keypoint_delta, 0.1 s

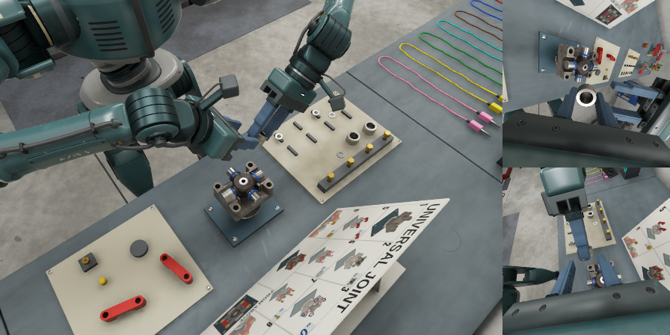R -11 481 392, 56 71 43, 62 -1 -79, 42. L 23 509 421, -55 71 -43, -56 -70 -44, 34. Base. Camera 716, 1 83 55, 100 -1 0

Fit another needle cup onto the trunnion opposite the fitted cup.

R505505504 L500500500504504503497495498
